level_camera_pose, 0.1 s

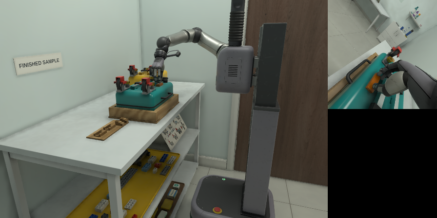R -26 237 1200, 0 100 0, -35 0 -94, 19, tips 13 24 104, 21 56 105, 5 56 105, -9 34 55. Base. Camera 1153, 0 31 95, 100 1 0
R494559550500600500465500406019t500500500i500500500m500500500r500500500 B500500500

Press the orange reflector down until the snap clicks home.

R494559550500600500465500406020t500499500i499500500
